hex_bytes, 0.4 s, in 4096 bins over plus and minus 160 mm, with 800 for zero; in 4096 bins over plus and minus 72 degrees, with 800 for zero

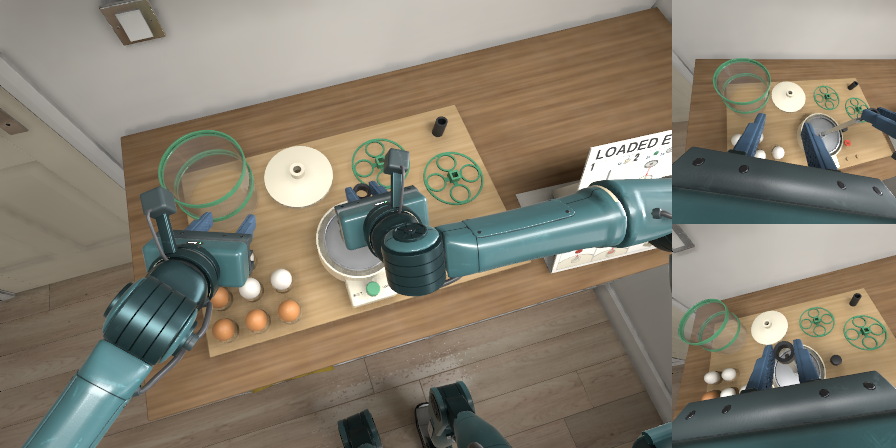R 31 534 257, -21 68 70, 96 1 28, 27. L -158 496 194, 6 70 72, 100 -1 -7, 50. Base. Camera 1682, -2 93 36, 100 2 0

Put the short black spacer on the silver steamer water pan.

72A7FE8C97F78017F5FD88008008008008008008AA800800800
